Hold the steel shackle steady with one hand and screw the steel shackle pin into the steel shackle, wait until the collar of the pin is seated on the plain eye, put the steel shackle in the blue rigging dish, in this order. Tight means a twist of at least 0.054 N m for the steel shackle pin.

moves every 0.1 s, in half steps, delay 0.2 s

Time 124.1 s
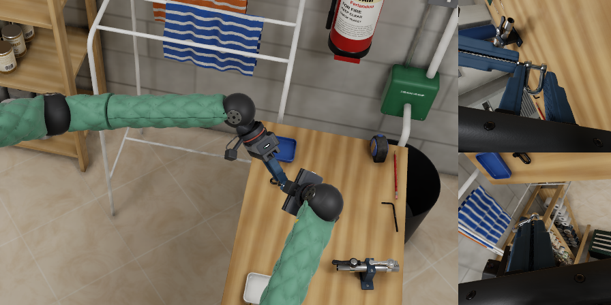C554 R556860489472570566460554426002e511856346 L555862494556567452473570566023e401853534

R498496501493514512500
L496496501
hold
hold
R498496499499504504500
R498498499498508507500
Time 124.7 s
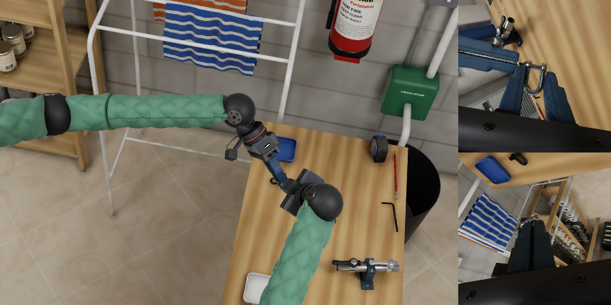C554 R556860489472570566449548429002e511857346 L555862494556567452473570566023e401853534

R498498501
R498496501498502501500
hold
hold
R498498501499504502500
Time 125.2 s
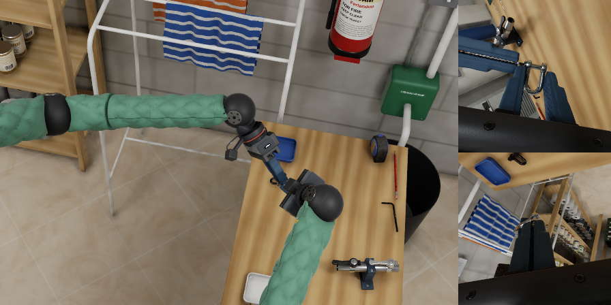C554 R556860489472569566445545430002e511857346 L555862494556567452473570566023e401853534

R498498499497508505500
hold
hold
R498496501498502501500
hold
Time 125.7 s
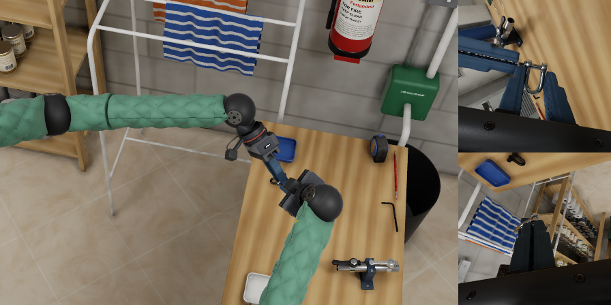C554 R556860489472569567442543431002e511857346 L555862494556567452473570566023e401853534

hold
R500498500499504502500
R500498500497508505500
R499498498497506505500
hold
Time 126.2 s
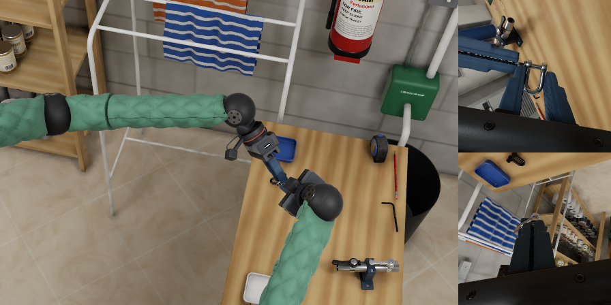C554 R556860489472570566441542431002e511857346 L555862494556567452473570566023e401853534

R498496501
hold
R498496501500502500528
hold
hold
hold
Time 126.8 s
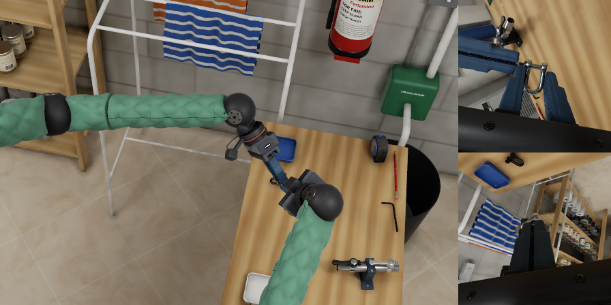C554 R556860489472569566439540432002e511857346 L555862494556567452473570566023e401852534

hold
hold
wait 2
R498496499
R500490494
R502482485
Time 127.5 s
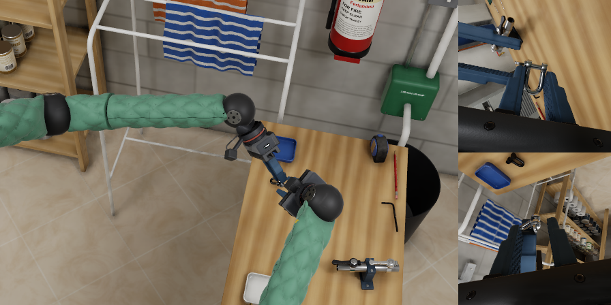C554 R556860489472569566438540432031e511857346 L555862494557567452473570566023e401853535

R506468471
R509456458 Le512492497
R501450446e506490477 L497498503498496501500
R489450441 L498500509495492504500
R483456442 L499504517489484505500
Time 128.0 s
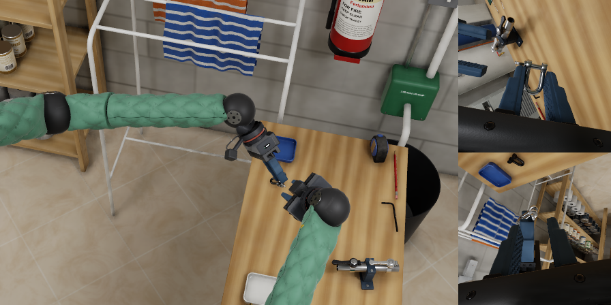C554 R558853481473569566438540433031e513855341 L555862494557567452472570566023e401852535

R483460449 L500504523483478507500
R487470462 L500508527481474507500
R491480478 L502506529479470508500
R495490489 L503508530479470508500
L503508530479470508500
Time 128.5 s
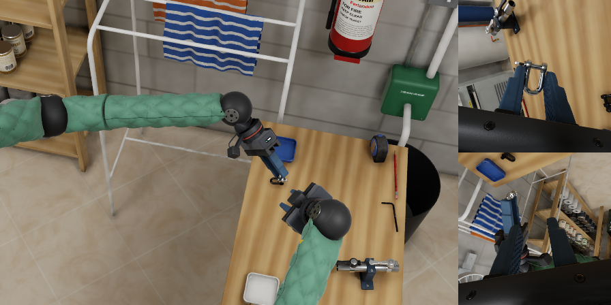C554 R555844468473569566438540433031e513853329 L556864499560565454459575552023e398854535

L500508529479470508500
L500510529479470508500
L501508531479470508500
L501506531479470508500
L500508529479470508500
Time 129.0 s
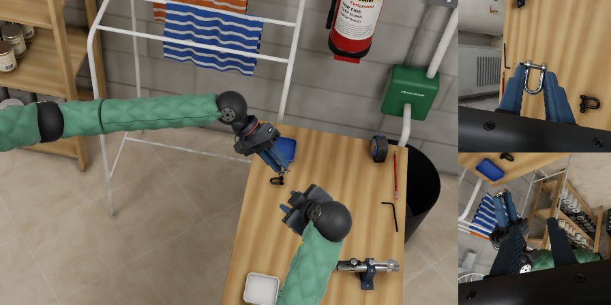C554 R555843466472569566438540432031e513853327 L557868508568562460440578518023e395859533

L503510530479470508500
L503508530479470508500
L502508529479470508500e509504489
L501508531479470508500
L501508531479470508500
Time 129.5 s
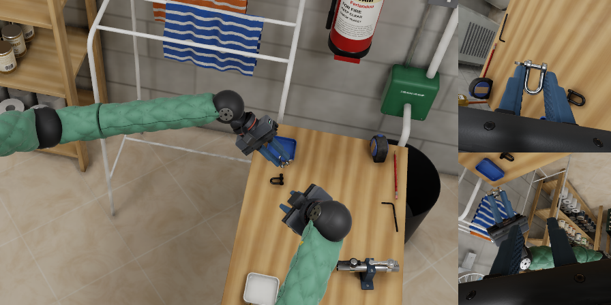C554 R555843467472569566438540432031e513853328 L558871516573560468433573485023e394863531

L500508529479470508500
L500508529479470508500
L503508530479470508500
L502508529480470510500
L502506529480470510500
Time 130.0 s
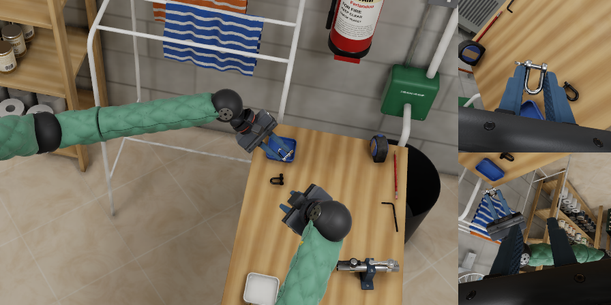C554 R555843467472569566438540432031e513853327 L559874525576561477437561452023e393865528

L501508531479470508500
L501510531479470508500
L500508529479470508500
L502506529479470508500e526494488
L501508531482472509500
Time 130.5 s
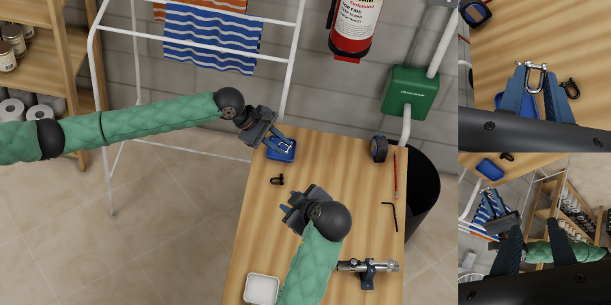C554 R555843466472569566438540432031e513853327 L561878533575564486450543425023e395867525

L501508531482472509500
L502510529479470508500
L502514529479470508500
L500518529479470508500
L501524531479470508500
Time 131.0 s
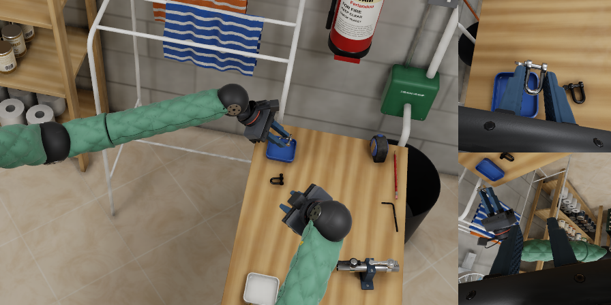C554 R555843467472569566438540432031e513853328 L562881541572569494471523407023e399868522

L500532529479470508500
L501544527482472509500
L500554523486476508500e530488483
L499546513491486505500
L496530507
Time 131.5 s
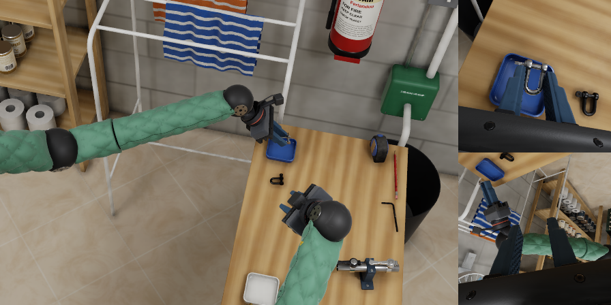C554 R555843466472569566438540432031e513853328 L563892549567574499496502400023e404868517

L496514501
hold
hold
hold
L499502502499498498500
L499510504
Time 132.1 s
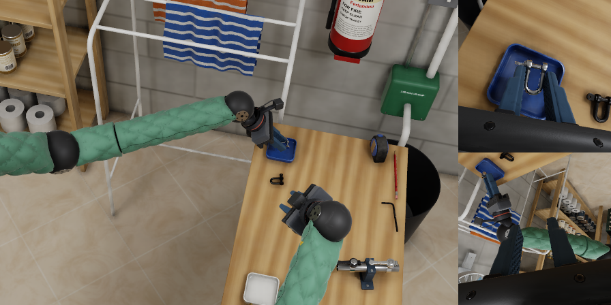C554 R555843466472569566438540432031e513853327 L563898550566575500500500400023e405868515

L499514504
L499514502
L498514501
L498512499
L498506499
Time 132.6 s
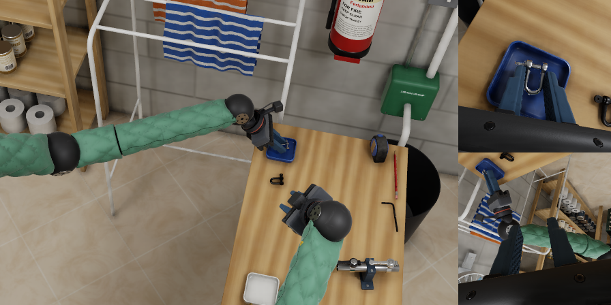C554 R555843467472569566438540432031e513853328 L564902551566575500501500400023e405869514

L496502501
hold
hold
hold
L498496499499500498515
L498496499499500498509
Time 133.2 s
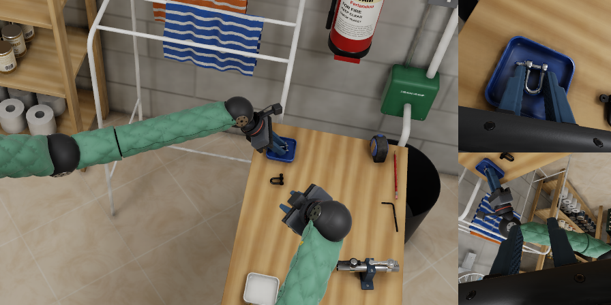C554 R555843467472569566438540432031e513853328 L564904551566575500501500400023e405870514

hold
hold
L498496501
hold
hold
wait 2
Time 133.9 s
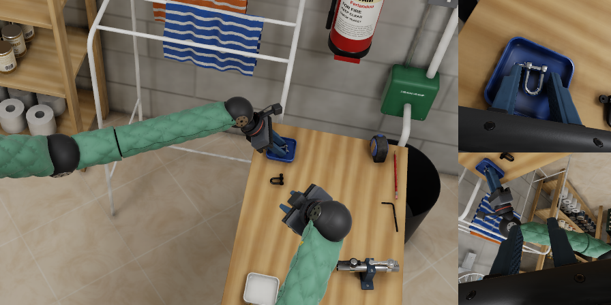C554 R555843466472569566438540432031e513853328 L564904551567574500501499400032e405870513

hold
L496490501
L496478501
L494458500
L487434499e515490496
L477418498e518504476
L468410497e518510468
L464412498e519510465
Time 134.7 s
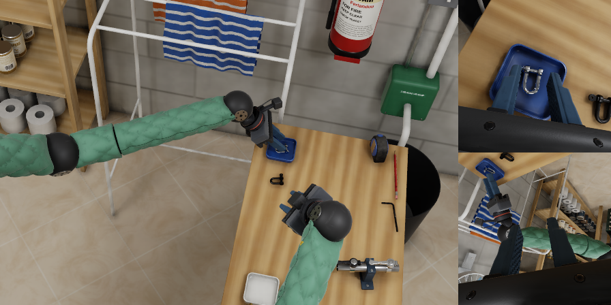C554 R555843467472569566438540432031e513853327 L563898551567574500501500400032e405870514

L465418502e519504474
L471434500e521500477
L480456502e522496481
L487476499e519494486
hold
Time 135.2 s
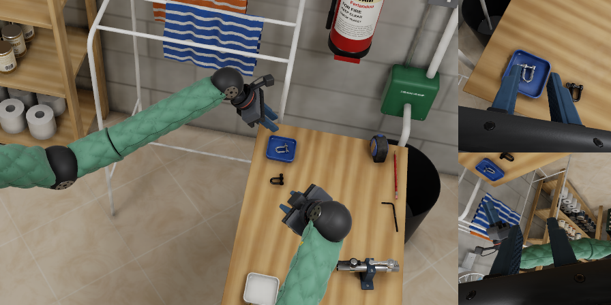C554 R555843466472569566438540432031e513853328 L554874551567574500501500400032e406874506

hold
hold
hold
hold
hold
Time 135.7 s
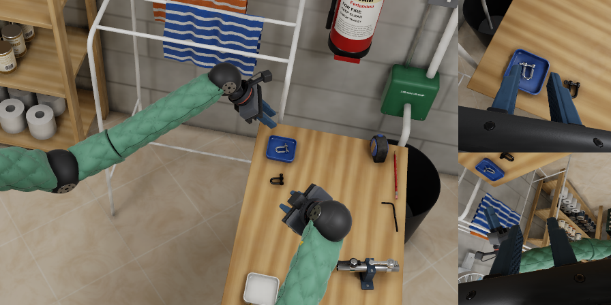C554 R555843467472569566438540432031e513853328 L553871551567574500501499400032e407875504

hold
hold
hold
hold
hold
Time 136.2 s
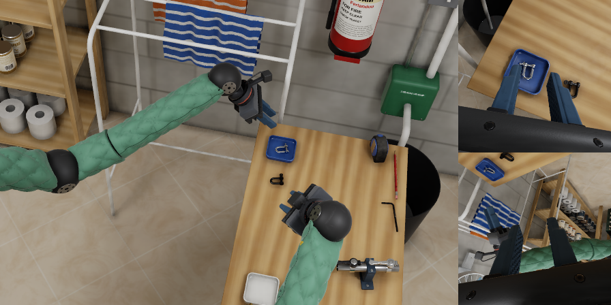C554 R555843467472569566438540432031e513853328 L553871551567574500501499400032e407875504

hold
hold
hold
hold
hold
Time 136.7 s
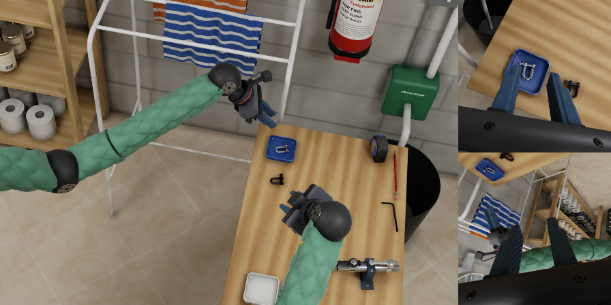C554 R555843467472569566438540432031e513853328 L553871551567574500501499400032e407875504

done
